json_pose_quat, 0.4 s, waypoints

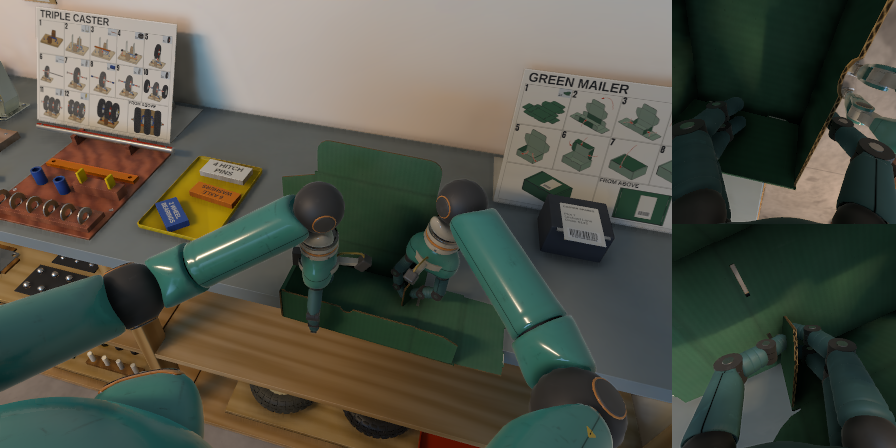R 549 -211 893, 4 18 -98, 36 92 18, 0, tips 0 -3 141, 12 11 147, -12 8 145. L 476 -53 901, 8 3 -100, -98 -15 -8, 87, tips 0 53 146, 12 -52 147, -12 -52 147. Base. Camera 3 -207 1551, 71 19 -68, 28 -96 2
{"right": {"position": [0.549, -0.211, 0.893], "rotation": [0.002, 0.182, 0.979, 0.092], "gripper": 0.000, "thumb": [0.000, -0.003, 0.141], "index": [0.012, 0.011, 0.147], "middle": [-0.012, 0.008, 0.145]}, "left": {"position": [0.476, -0.053, 0.901], "rotation": [0.037, -0.759, 0.650, -0.019], "gripper": 0.087, "thumb": [0.000, 0.053, 0.146], "index": [0.012, -0.052, 0.147], "middle": [-0.012, -0.052, 0.147]}, "base": [0.000, 0.000, 0.000]}

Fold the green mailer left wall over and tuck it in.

{"right": {"position": [0.546, -0.210, 0.877], "rotation": [-0.011, 0.180, 0.980, 0.085], "thumb": [0.000, 0.020, 0.127], "index": [0.012, -0.016, 0.133], "middle": [-0.012, -0.016, 0.134]}, "left": {"position": [0.475, -0.035, 0.890], "rotation": [0.046, -0.723, 0.688, 0.041], "gripper": 0.089, "middle": [-0.012, -0.055, 0.147]}}
